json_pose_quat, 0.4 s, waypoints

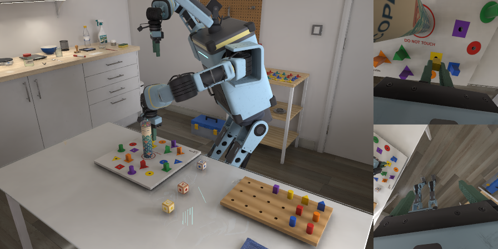R 361 -237 425, 0 0 -100, 0 -100 0, 110. L 459 129 69, 0 0 -100, 56 -83 0, 18. Base. Camera 615 1527 778, -21 -88 -42, -97 24 -1
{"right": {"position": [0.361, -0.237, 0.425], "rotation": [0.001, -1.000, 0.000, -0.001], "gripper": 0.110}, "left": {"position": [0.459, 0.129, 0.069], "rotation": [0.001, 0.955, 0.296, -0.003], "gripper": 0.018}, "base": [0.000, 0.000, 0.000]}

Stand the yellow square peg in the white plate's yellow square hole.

{"right": {"position": [0.360, -0.237, 0.426], "rotation": [0.000, -1.000, 0.000, 0.000]}, "left": {"position": [0.459, 0.129, 0.047], "rotation": [0.003, 0.956, 0.294, -0.003], "gripper": 0.000}, "base": [0.000, 0.000, -0.001]}
